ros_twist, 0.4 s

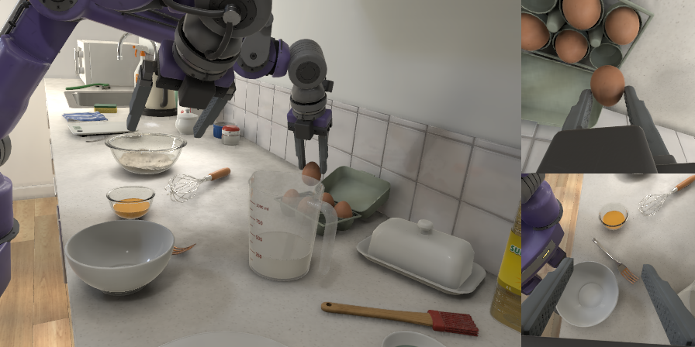R 375 75 239, -48 54 -69, 82 55 -14, 80. L 573 412 105, 13 40 -91, -95 30 0, 37. Camera 579 -457 359, -13 94 -31, 99 15 6

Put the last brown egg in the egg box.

right_twist: {linear: {x: 0.000, y: 0.000, z: 0.000}, angular: {x: 0.00, y: 0.00, z: 0.00}}
right_gripper: {position: 0.080}
left_twist: {linear: {x: 0.001, y: -0.002, z: -0.055}, angular: {x: 0.00, y: 0.00, z: 0.00}}
left_gripper: {position: 0.035}
